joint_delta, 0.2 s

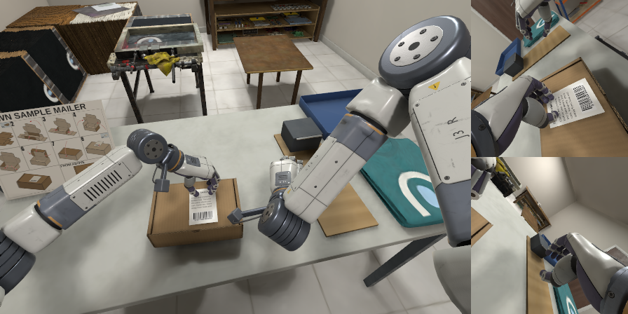R joints 105 23 -147 133 24 -106 132, 479 -226 153, 41 -44 -80, 86 -12 50, 35, tips 15 22 124, 21 72 126, 4 72 125, -12 73 122, -27 74 110. L joints 56 24 -64 88 78 -66 -34, 530 -7 95, 0 0 -100, -8 100 0, 26, tips 15 -26 124, 21 -67 125, 4 -67 125, -12 -68 122, -28 -70 110. Torso joints 729. Base. Head -12 46. Camera 127 -16 642, 68 -14 -72, -21 -98 0

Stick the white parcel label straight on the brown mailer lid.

R500501500499500502499499t500500500i500500500m500499500r500499500l500499500 L500500500498502498499504t500502499i500497500m500494501r500498500l500498500 B500500500
